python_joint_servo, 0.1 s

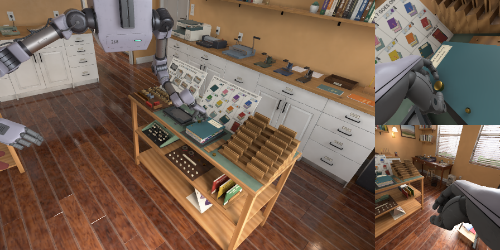R joints 5 65 81 117 -77 -41, 419 -479 307, -19 49 -85, 81 57 15, 14, tips 15 32 125, 22 62 125, 5 61 126, -11 40 66, -27 37 60. L joints -26 6 100 -32 -70 90, 259 403 56, 1 -1 -100, -23 -97 1, 17, tips 16 -24 108, 23 -69 109, 5 -44 74, -11 -40 66, -27 -38 59. Torso joints 628. Base. Camera 1247 -357 867, -68 46 -56, 51 86 8
right.servo_j([0.083, 1.134, 1.413, 2.044, -1.347, -0.709])
right.gripper.move(0.014)
right.move_thumb(0.015, 0.032, 0.125)
right.move_index(0.022, 0.062, 0.125)
right.move_middle(0.005, 0.061, 0.126)
right.move_ring(-0.011, 0.040, 0.066)
right.move_little(-0.027, 0.037, 0.060)
left.servo_j([-0.447, 0.108, 1.742, -0.566, -1.215, 1.576])
left.gripper.move(0.017)
left.move_thumb(0.016, -0.024, 0.108)
left.move_index(0.023, -0.069, 0.109)
left.move_middle(0.005, -0.044, 0.074)
left.move_ring(-0.011, -0.040, 0.066)
left.move_little(-0.027, -0.038, 0.059)
torso.move(0.628)
base.move(0.000, 0.000, 0.000)

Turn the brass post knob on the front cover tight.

right.servo_j([0.082, 1.135, 1.414, 2.046, -1.347, -0.709])
right.move_index(0.022, 0.062, 0.126)
right.move_ring(-0.012, 0.040, 0.066)
left.servo_j([-0.298, 0.066, 1.642, -0.558, -1.540, 1.899])
left.move_thumb(0.015, -0.024, 0.108)
left.move_index(0.023, -0.067, 0.109)
